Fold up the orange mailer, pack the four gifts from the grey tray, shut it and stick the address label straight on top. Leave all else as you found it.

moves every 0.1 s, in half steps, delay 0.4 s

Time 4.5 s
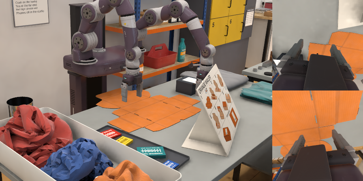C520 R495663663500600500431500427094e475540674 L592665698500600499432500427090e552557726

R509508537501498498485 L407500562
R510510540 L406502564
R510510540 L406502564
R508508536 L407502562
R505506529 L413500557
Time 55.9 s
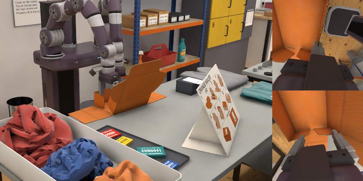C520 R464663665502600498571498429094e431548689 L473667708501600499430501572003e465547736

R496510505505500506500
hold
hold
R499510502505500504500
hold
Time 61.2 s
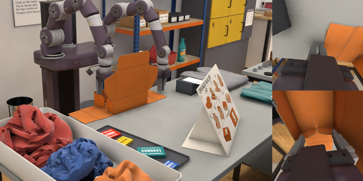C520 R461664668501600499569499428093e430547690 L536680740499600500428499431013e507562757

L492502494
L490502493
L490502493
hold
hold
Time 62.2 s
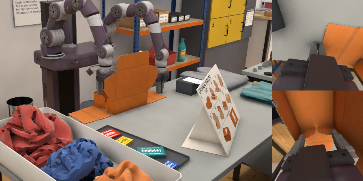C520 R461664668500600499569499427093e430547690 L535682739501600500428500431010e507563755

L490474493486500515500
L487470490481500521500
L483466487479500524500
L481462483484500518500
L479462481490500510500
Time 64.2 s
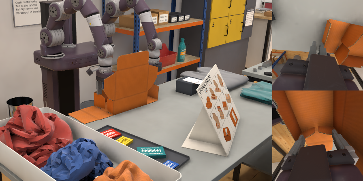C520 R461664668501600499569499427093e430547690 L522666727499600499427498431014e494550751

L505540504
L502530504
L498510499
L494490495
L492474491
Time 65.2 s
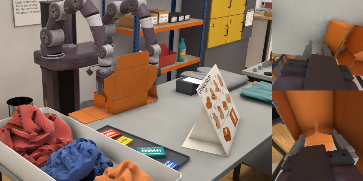C520 R461664668501600499569499427093e430547690 L522673726500600500427500432036e496555749

L459470461
L456478459
L453486456
L453494456
L458502460
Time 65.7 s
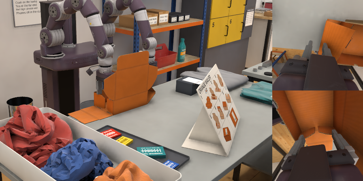C520 R461664668501600499569499427093e430547690 L514661719500600500427500432036e486546748

L466506466
L478514476498500499500
L494522485495500496500
L505530486489502491500
L514538485482500484500
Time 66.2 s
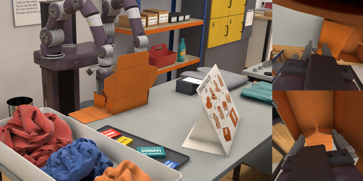C520 R461664668501600499569499427093e430547690 L503659709500600500427500432036e479546742

L522544484477500477500
R495518504 L523546483475500476500
R495512504 L519540485476500479500
R498502503 L517534488479500481500
R500496503 L514528495482500484500
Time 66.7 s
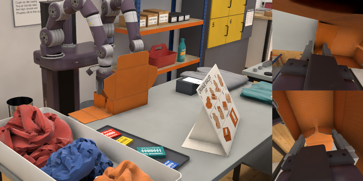C520 R461664668501600499569499427093e430547690 L502665705507600493427500432037e479549740

L509516502490500490500
R499498502
L500500503500500497497
L500500503500500497509
hold
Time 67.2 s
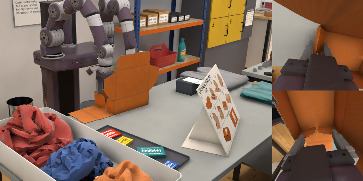C520 R461663668500600500569500427094e430547690 L507676701524593473427499432037e473563749

hold
R499494502 L500500500500500500490
R499488502 L500500500500500500490
L500502503500500500490
R499496502 L500502503501500498490
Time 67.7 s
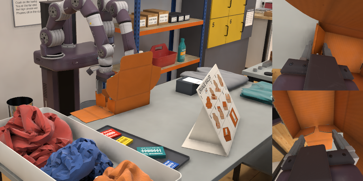C520 R461663668500600500569500427094e430547690 L507676702526593472427500432037e473564750

L500504503503500500490
L500506503503500500490
L499512502501500498490
L499518502
L499522502
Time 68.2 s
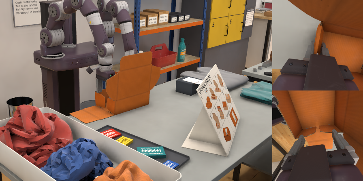C520 R461662668500600500569500427094e429546690 L507676702525593472427499432022e473564750

L499526502
L497528500
L497524500500500500506
L497528500
L497530500500500500500
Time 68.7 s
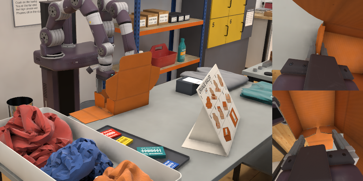C520 R461661668500600500569500427094e429546690 L508678702526592472427500432016e473566749

hold
L500526500
hold
hold
hold
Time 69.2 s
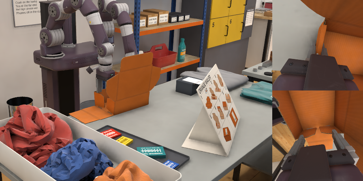C520 R461662669500600500569500427094e429546690 L507679702524593474427500432016e474566747

hold
hold
L500500500500500500500
L508500496499500494500
hold
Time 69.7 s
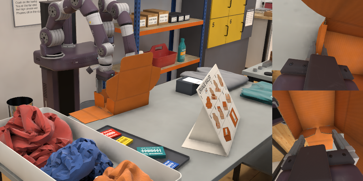C520 R461662668500600500569500427094e429546690 L507679702524594474427500432016e475566747

L509504495495500494500
L508504496
hold
L505502496
L505500496
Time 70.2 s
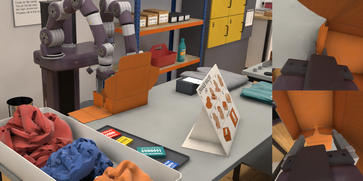C520 R461662668500600500569500427094e429546690 L506680703520595477427499432014e477564744

L504500498
L503498500
R498500503
R494502505500502500500 L501494498495500496500
R492504504500504500500 L502492497493502492500
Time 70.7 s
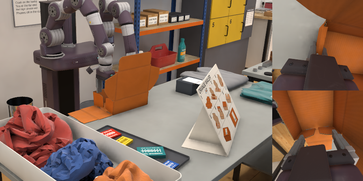C520 R461662668500600500569500427094e429546690 L506679702522595476427500432014e476564745

R495504504498504499500 L502490497493502492500
R498506503 L501492498494500495500
R498510503
R496512502 L501496498
R496514502
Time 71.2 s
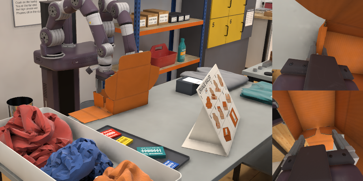C520 R460662669500600500567500426094e429546690 L507678702524593474426500432014e473566749

R496516502
hold
hold
R498518503502500501497
hold
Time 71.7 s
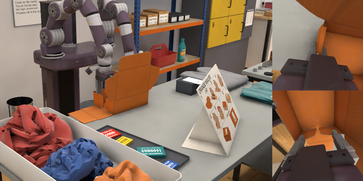C520 R460663669500600500567500426093e430546690 L507678702526592472426500432014e472566750

R496520502
R496520502502500501497
hold
R496520502502500501497
R496520502503500500497
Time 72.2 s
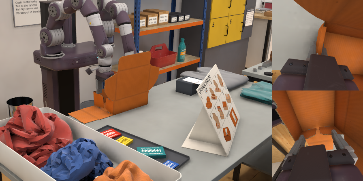C520 R460663669500600500567500426091e430547690 L507678702526592472426500432014e472566750

hold
R496520502502500501497
R496518502502500501497
hold
R496518505502500501497
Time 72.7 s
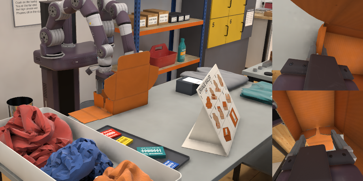C520 R460663669500600500567500426086e430547690 L507678702526592472426500432014e472566750

R496518505502500501497
R496518505503500502497
R495518504503500502497
R495518504502500501497
R495516504502500501497
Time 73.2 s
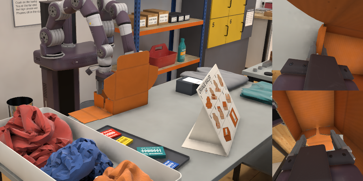C520 R460664669500600499567499426083e430547690 L507678702526592472426500432014e472567750

R495516504504498501497
R495516504504498501497
R496516505502500501500
hold
hold
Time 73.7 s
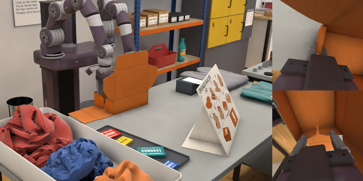C520 R460664669500600499567500426079e430547690 L507678702526592472426500432014e472567751

L500500500
L500504500
L500506500
L500506500
L502510501
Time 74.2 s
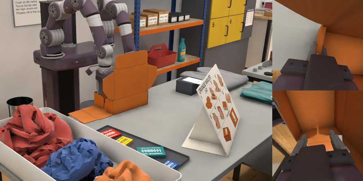C520 R460664669500600499567500426077e430547690 L507678702526592472426500432014e472567750

L502512501
hold
hold
R496514502
hold
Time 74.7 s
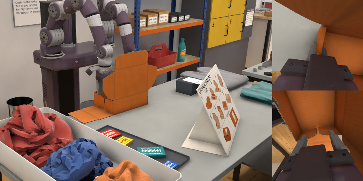C520 R460664669500600500567500426077e430547690 L507678702526592472426500432014e473567750

hold
L502512501
L502514501
L502516501
L500516500
L500518500
L502518501
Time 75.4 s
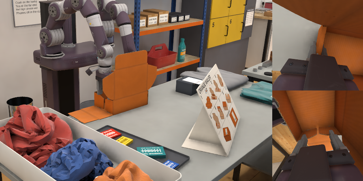C520 R460664669500600500567500426076e430547690 L507679702526592472426500432014e473567750

L502518501
hold
hold
hold
R496506502
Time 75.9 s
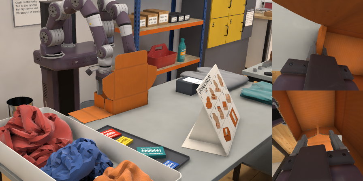C520 R460664669500600500567500426076e430547690 L507679702525593472427500432014e473567749

R496496502
R492478501502506501500
R487462497500518500500
R478468486500548500500
R471486475500578500500
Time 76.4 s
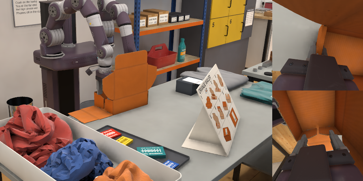C520 R460664669499600500567501426076e430547690 L507679702525593472427500432014e473567750

R469496468500592500500
R467498467500594500500
R466496469499594502500
R464496468499596502500
R461500462499594502500
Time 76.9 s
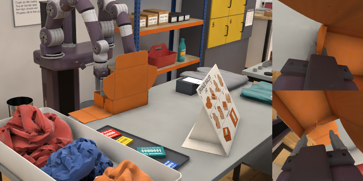C520 R454658665500600500530500405076e425542690 L507679702525593472427500432014e473567749

R454506458500588500500
R445516447500566500500
R435524437499540502500
R433532433499518502500
R435534437
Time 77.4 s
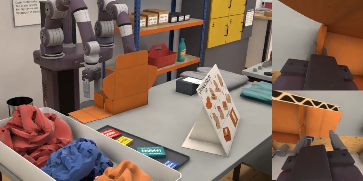C520 R443658655500600500440500420076e418542683 L507679702525593473427500432014e473567749

R446528449
R462520464 L502514501497502498500
R482510481
R495502494
hold
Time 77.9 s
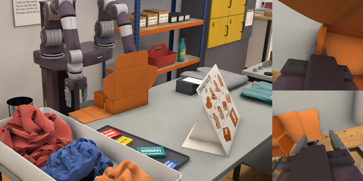C520 R427665640501600501425501433076e411547673 L507679702525593473427500432014e473567749

hold
hold
hold
hold
R502500504
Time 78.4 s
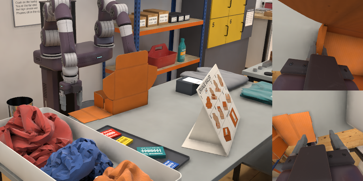C520 R423667636500600500426500433076e409549669 L507679702525593472426500432014e473567749

hold
R502498501
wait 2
R502500501500500500460
R502500501500500500460
R500498503500500500460
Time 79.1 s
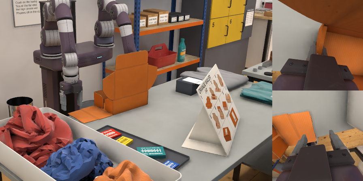C520 R424667636500600500426500433076e409549669 L507679702525593472426500432014e473567749

R499498502500500500460
R500500500500500500465
R502500501
R502508501
R498522499
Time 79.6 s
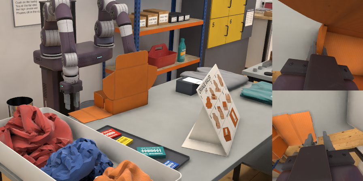C520 R424667636500600500426500433021e409549669 L507679702525593472426500432014e473567749

R498538499
R500550500
R502550501
R500540503
R502528504
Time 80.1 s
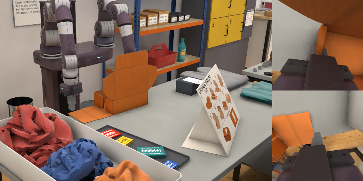C520 R423670636500600500426500433000e409551668 L507679702525593472426500432014e473567749

R505518506
R508510506
R506506505
R505504506
R505502506
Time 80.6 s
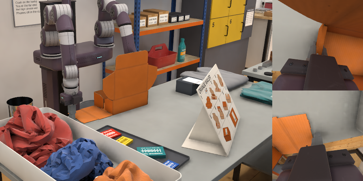C520 R424681636500600500426500433000e412560663 L507679702525593473426500432014e473567749

R507500508
R507502508
R508502506
hold
hold
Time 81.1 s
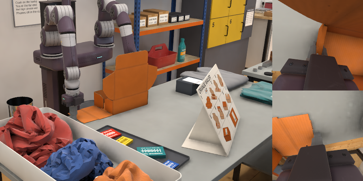C520 R425683638500600500426500433000e414561663 L507679702525593473426500432014e473567749

R505500504
R505498506
R505490506
R505482506501500498500
R507476508506500492500
R508472509514500485500
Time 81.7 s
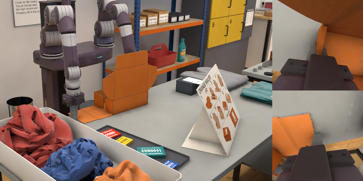C520 R426683638500600500426500433000e414561663 L507679702525593473426500432014e473567749

R509468512520500480500
R512464514520500477500
R517460518515498481500
R521460521
R526468525
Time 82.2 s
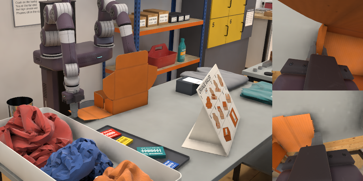C520 R426678638504600504426506433000e412558664 L507679702525593473426500432014e473567749

R529476528500500503500
R530484530494500511500
R531492532487500517500
R533498533484500518500
R531500529485500516500
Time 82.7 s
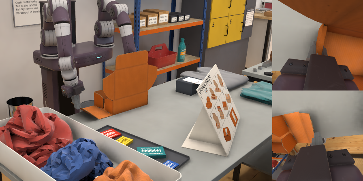C520 R431668643516598513428521434000e409551668 L507679702525593473426500432014e473567749

R519500517490500510500
hold
hold
hold
R500508500499498502536
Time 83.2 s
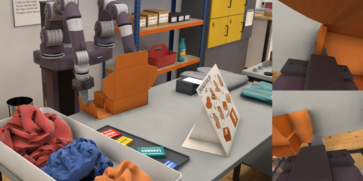C520 R438666649503600503426504433000e417548676 L507679702525593473426500432014e473567749

R498518499498500503500
R495532496
R495540496
R495538496
R496530499
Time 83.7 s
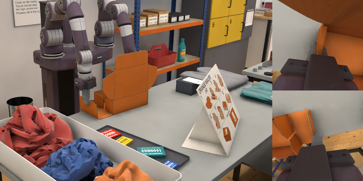C520 R439668650501600500426501433014e419549676 L507679702525593473426500432014e473567749

R499510502
R504490505
R508474509
R513464513
R518458519
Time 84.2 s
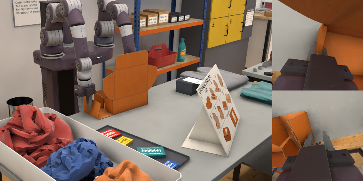C520 R438676649500600500426500433035e421554672 L507679702525593473426500432014e473567749

R525456524
R532458530
R537462534
R541470539
R546478542
